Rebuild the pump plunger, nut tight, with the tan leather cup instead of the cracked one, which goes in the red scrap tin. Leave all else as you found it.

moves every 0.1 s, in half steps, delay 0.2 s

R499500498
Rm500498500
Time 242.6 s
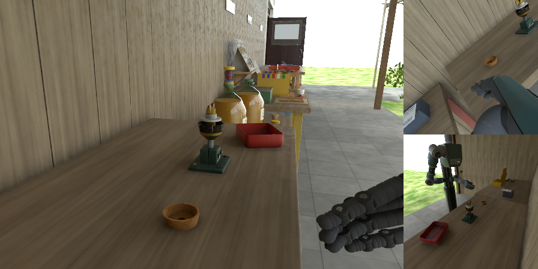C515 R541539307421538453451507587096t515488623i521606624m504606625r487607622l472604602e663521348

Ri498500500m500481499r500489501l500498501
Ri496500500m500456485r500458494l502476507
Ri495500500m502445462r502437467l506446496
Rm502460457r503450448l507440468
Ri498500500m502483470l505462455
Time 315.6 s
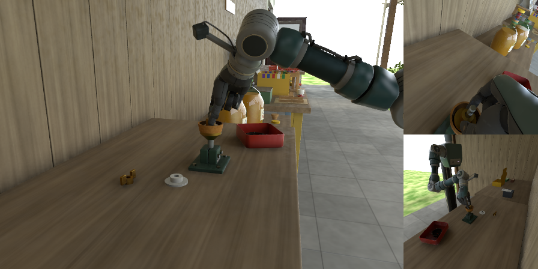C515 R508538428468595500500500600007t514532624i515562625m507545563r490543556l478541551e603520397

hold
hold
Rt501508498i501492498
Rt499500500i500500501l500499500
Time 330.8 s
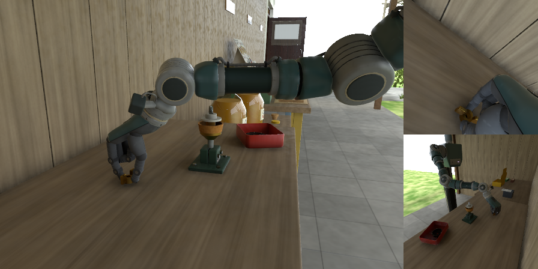C515 R465561403500600500407500537006t515532624i516562625m507544566r490541558l479540553e571507393

R548408525500516500500
R556408531500518500500
R561410533500520500500m500501499r500501499l500501499e535488544
R561410535500520500500
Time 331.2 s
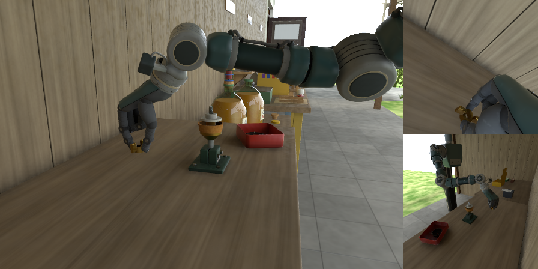C515 R472544407500600500410499544006t514532624i516562625m507544564r490542557l478541551e576507399

R566414538499520498500
R573424540499522498500
R581442546499522498500
R590466551499520498500
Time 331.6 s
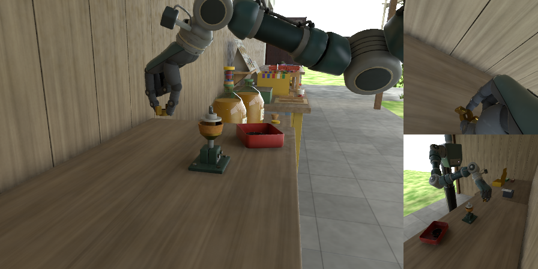C515 R485527414500600500417499556006t514532624i516562625m507545563r490542556l478542551e583504407

R590488551499518498500t502513496r500501500
R581502546500518500500
R558512532500512500500
R532522515
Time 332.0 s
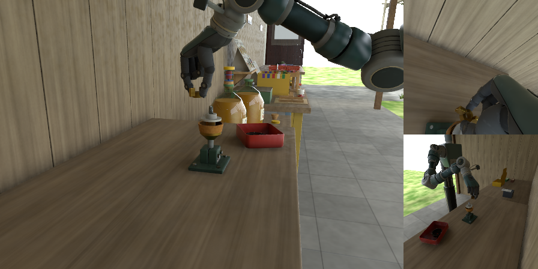C515 R502521425500600500426500567006t514532624i516562625m507545563r490543556l478542551e596504414

R511522503501502497500
R501514497
hold
hold
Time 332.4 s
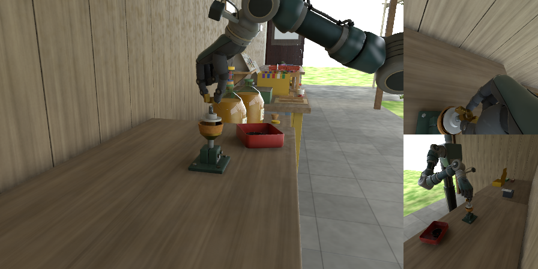C515 R508525428500600501429500570006t515532624i516562625m507545563r490543556l478542551e604505415

R501498497
hold
R501500497
R499504498
R499506498
R501508497t503513497
R501508497
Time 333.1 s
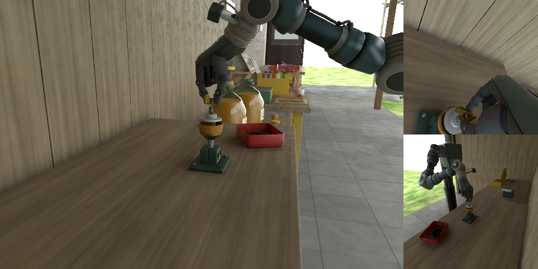C515 R508525429500600501429500570006t515532624i516562625m507545563r490543556l478542551e604506415

R501510497
R501510496
R501508496
R501508496
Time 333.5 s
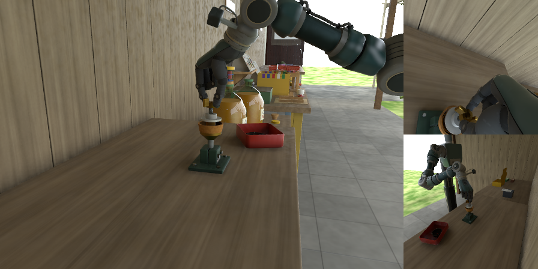C515 R508527429500600501429500570007t516532625i516562625m507545563r490543556l478542551e604506414

R501508496
hold
hold
Rt501509497i501491497
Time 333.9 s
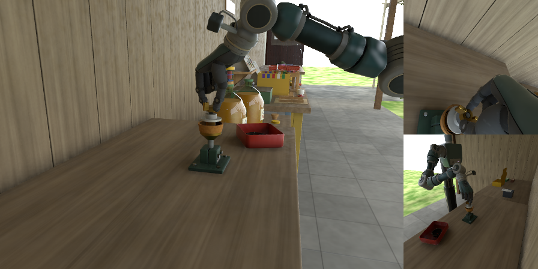C515 R508529429500600501429500570006t516532625i516562625m507545563r490543556l478542551e605507414

R503500497t500503499i500497499
R505500496t500499500i500501500
R509498495t500498500
R511496494t500497500i500501500
R511496494t500497500i500501500e513494507
R513496494t500493500i500503499m500499502r500499501l500499501
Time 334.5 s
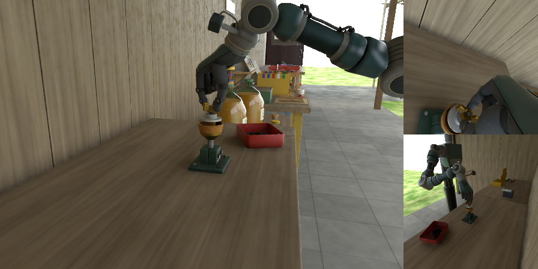C515 R508529428500600501429500570009t515532624i515566625m507545563r490543556l478542551e605507414

R515496495t500488500i500508499m500499505r500500503
R527498500500500500500t500488500i501511499m500500506r500498506l500499504
R538498501i501509499m500500506r500499503l501499503
R543498491i500504500m500500505r500497504l501499506
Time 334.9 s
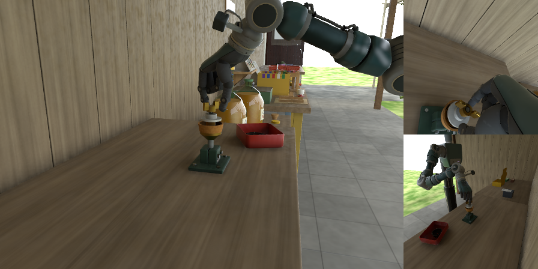C515 R511529428500600501429500570020t515524624i515574625m507544565r490542557l478541551e607506415

R538498473i499497501m500499505r500498504
R520500456l500499504
R501500449i500492500l500500502
R479500452i501492500r500501501
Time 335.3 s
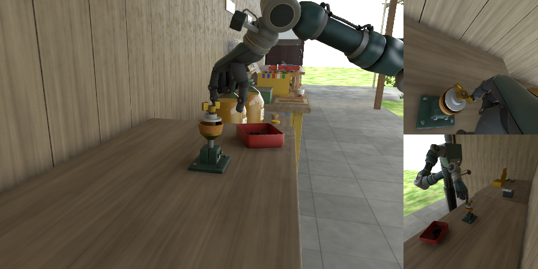C515 R518528426500600501429500570033t515516624i515584625m507544572r490540563l479539557e615506416

R461498464i501492500r500501501
R451500484
R449502505
R462502531i501501500
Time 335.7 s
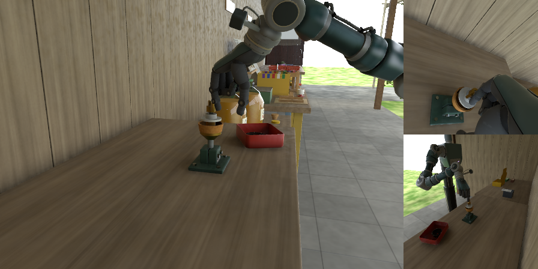C515 R516528418500600501429499571028t515516624i514576625m507544574r490540565l478539559e610509413

R478502545i501503500
R503500549i501505500
R524500543i500506500
R542498527i499505500
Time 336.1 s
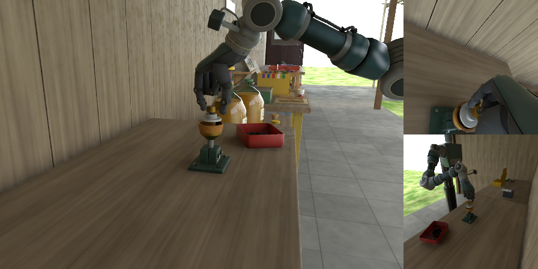C515 R508529423501600501429500570026t515516624i516571625m507544574r490540566l478539559e604508413

R552500507i499505500
R549498482i499502500
R539500465i499499500e535502504
R518500450i499496500
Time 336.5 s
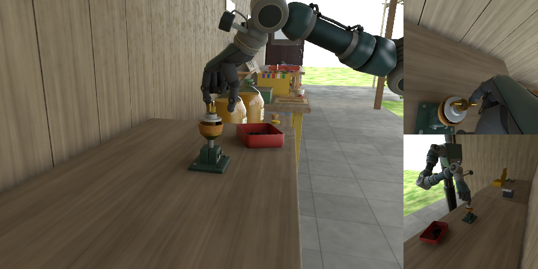C515 R514529429500600501429500570030t515516624i516580625m507544574r490540566l478539559e611506415

R498500446i499495500
R474500451i500494500
R458498467i501493500
R448500489
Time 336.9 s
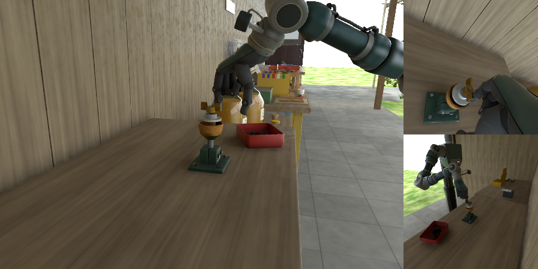C515 R519529421500600501429499571031t515516624i514582625m507544574r490540566l478539559e614508414

R451502511
R464502532i502500500
R481502546i501503500
R507500548
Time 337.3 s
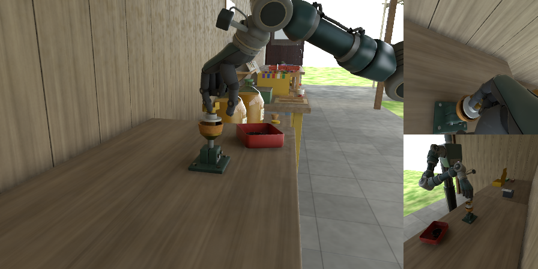C515 R510529419500600501429500571027t515516624i514573625m507544574r490540566l478539559e605509412

R528500542i500505500
R543498524i500505500
R552498505i499504500
R548498481
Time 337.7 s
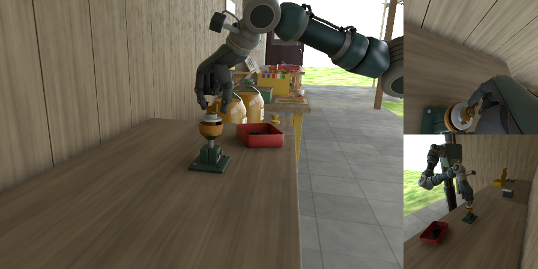C515 R510529427500600500429500570028t515516624i516575625m507544574r490540566l478539559e607507414

R538500461
R515500449i499497500
R494500447i499495500e486508490
R469500455i500494500e465508490
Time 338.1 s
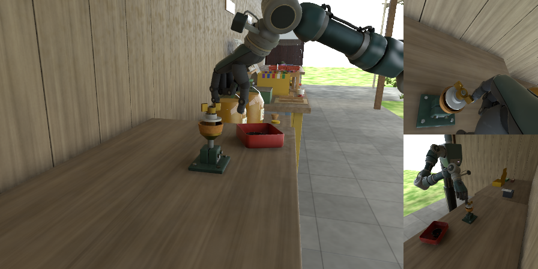C515 R519529426500600501429499570031t515516624i515582625m507544574r490540566l478539559e615507415

R454500468i501494500
R449500491i502495500
R452502513i502498501
R467502536
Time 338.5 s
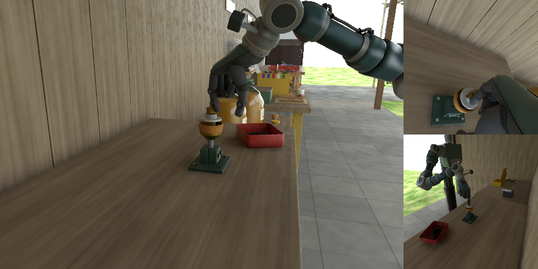C515 R515529418500600501429499571029t515516624i514576625m507544574r490540566l478539559e610509413

R488500548i501503501
R511500547i500505500
R529500539
R545500522i499505500
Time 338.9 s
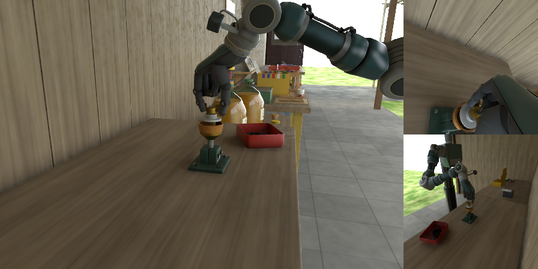C515 R508529423500600500429500570027t515516624i516572626m507544574r490540566l478539559e604507413

R553498502i499504500
R547498477i499501500
R535500458i499498499
R511500448
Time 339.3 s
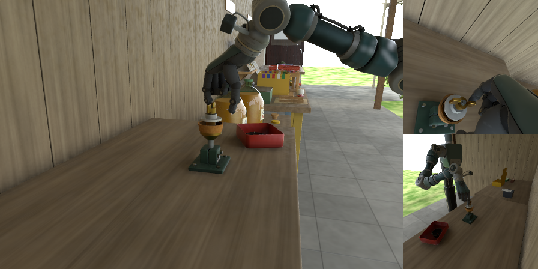C515 R515530429500600501429500570031t515516624i516580626m507544574r490540566l478539559e612506416

R490500447i500495499
R468498458i500494500
R456498472i501494500
R450500495
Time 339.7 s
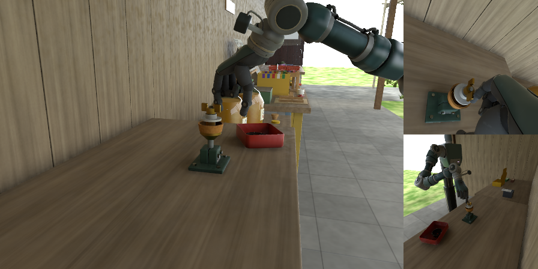C515 R518530421500600501429500571031t515516624i514581625m507544574r490540566l478539559e614508414

R453502517
R468504537
R488504548i501503501
R513502546i501505501e523484520
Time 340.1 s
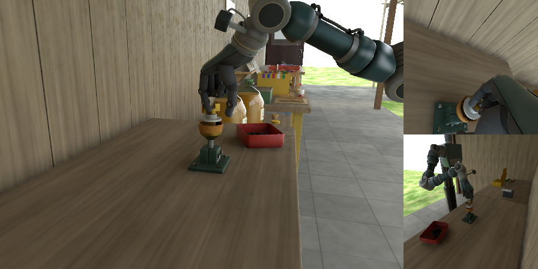C515 R510529419500600501429500571027t515516624i514573625m507544574r490540566l478539559e605509412

R533500538
R546498519i500505501
R550500499i499503500
R540498475
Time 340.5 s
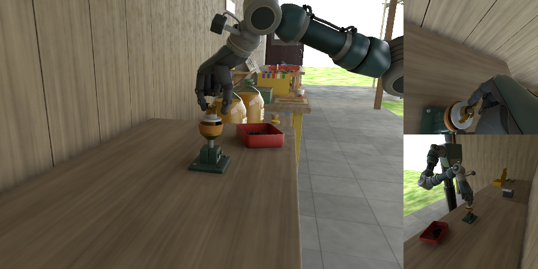C515 R510530428500600500429500570029t515516624i516576626m507544574r490540566l478539559e608506415

R525500461i499497500
R511500467i499495500
Ri500491500
Ri501488499
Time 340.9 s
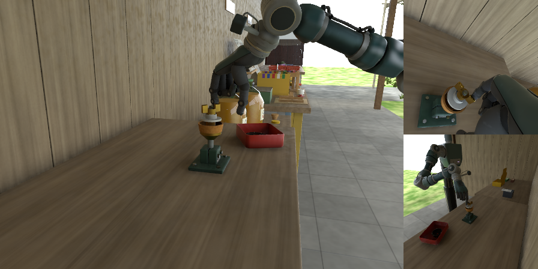C515 R518530426500600501429499571033t515516624i515585626m507544574r490540566l478539559e615507415

Ri502486499
Ri503485499
Ri503484499
Ri503483499
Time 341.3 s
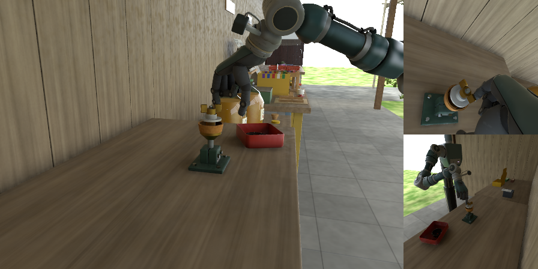C515 R518530424500600501429499571033t515516624i513585625m507544574r490540566l478539559e615507415

R500498487i503482498
R502498485i503481498
R502498480i503481498
R502498479i503480498
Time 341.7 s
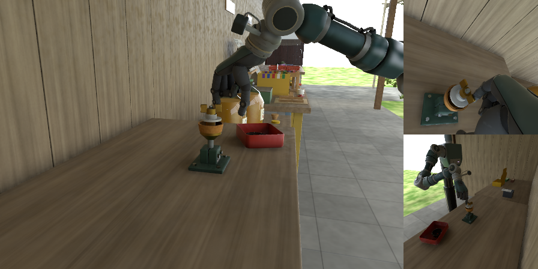C515 R518530425500600501430499571032t515516624i514583625m507544574r490540566l478539559e615507415

R501498477i504479498
R499500475i504477497
R499500475i504476497
R496498474i505475497
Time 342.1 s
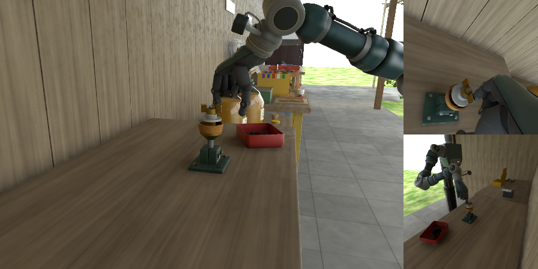C515 R519530423500600501430499571032t515516624i513583625m507544574r490540566l478539559e615507415

R494498473i505473496
R493498471i505473496
R490500469i506472495
R490498468i506471495
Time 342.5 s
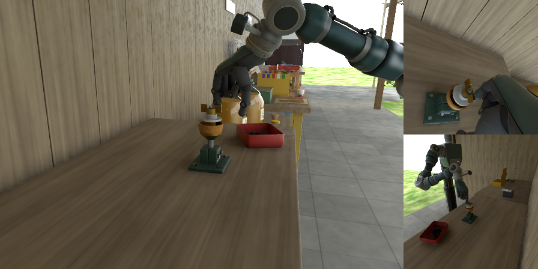C515 R518530423501600502431499572032t515516624i513583625m507544574r490540566l478539559e614508414

R487498466i506470494
R485498465i507469494
R500498494500500500500i507469494 B500500500
Ri507469493
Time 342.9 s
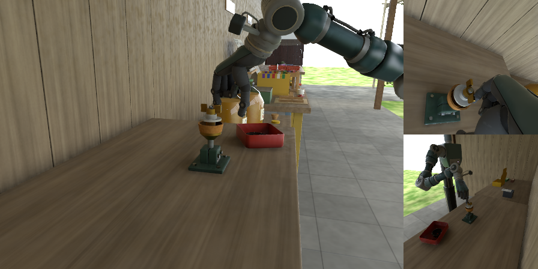C515 R518530422501600502432499573032t515516624i513582625m507544574r490540566l478539559e612508413

Ri505471493
hold
hold
Ri503477494
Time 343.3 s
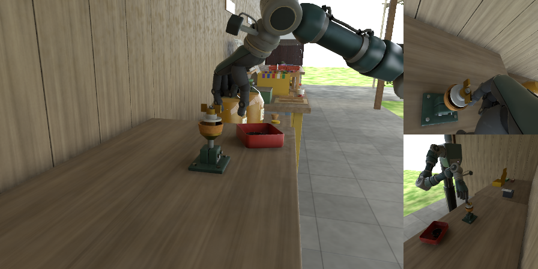C515 R518530424502600503434499575028t515516624i517574625m507544574r490540566l478539559e612508414

Ri503478494
R493494490
R486488502i503479495
R488462502i502480495
R495428491t500501500
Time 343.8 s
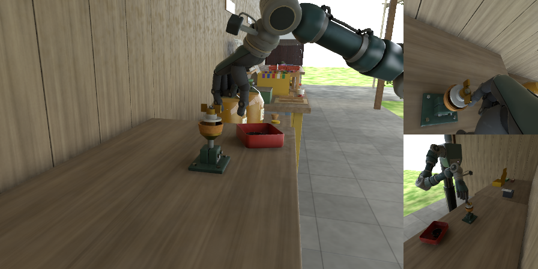C515 R518530424502600502433500574026t515516624i517571625m507544574r490540566l478539559e612508414

R506420479498506507500t500496500i501496498
R516442478497522511500t500490500i499519504
R526464477494532514500t500486500i497533505
R531468473493536517500i497528502
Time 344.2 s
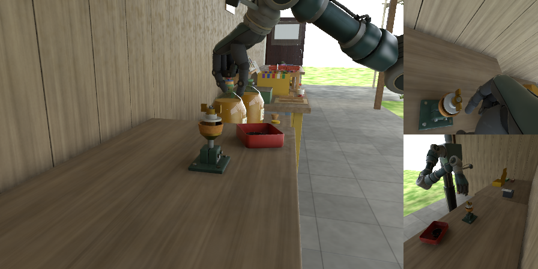C515 R517518422499600501435498576021t515515624i518559622m507544574r490540566l478539559e609505416

R532466467493536517500
R532468467493536517500
R525474471493528513500i500502500
R519482479496520508500
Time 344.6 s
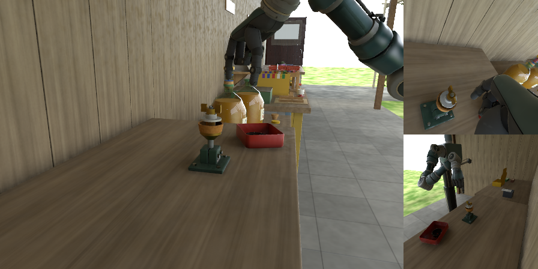C515 R523511417487599498456496590050t515502624i515591625m507544574r490540566l478539559e609509413

R511490488499512504500
hold
R501498496500500500500
hold
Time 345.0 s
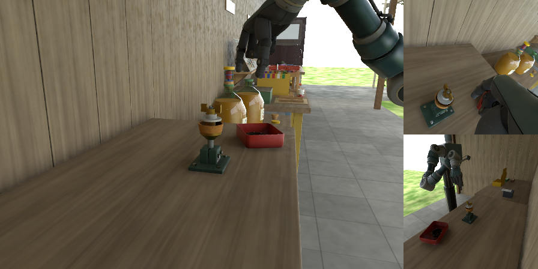C515 R526508414481598498469496595051t515502624i515592625m507544574r490540566l478539559e608511410

hold
R501500497
hold
hold
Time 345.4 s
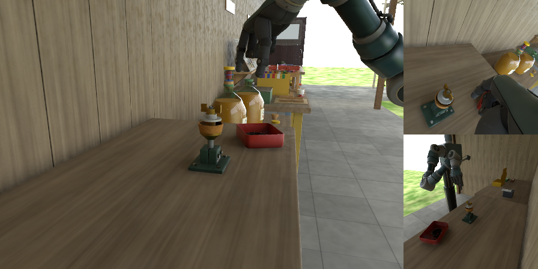C515 R526508414481598498468496595051t515502624i515592625m507544574r490540566l478539559e607511410

hold
hold
hold
hold
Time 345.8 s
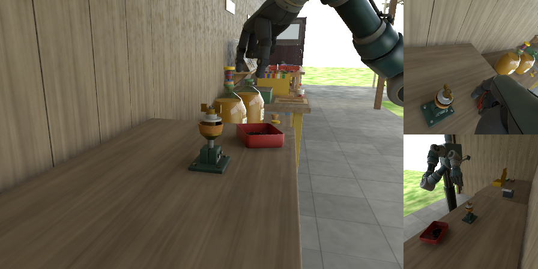C515 R526508414481598498468496595051t515502624i515592625m507544574r490540566l478539559e608511410

hold
hold
hold
hold
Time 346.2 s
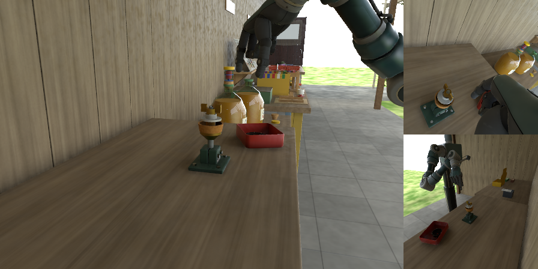C515 R526508414481598498468496595051t515502624i515592625m507544574r490540566l478539559e608511410

done
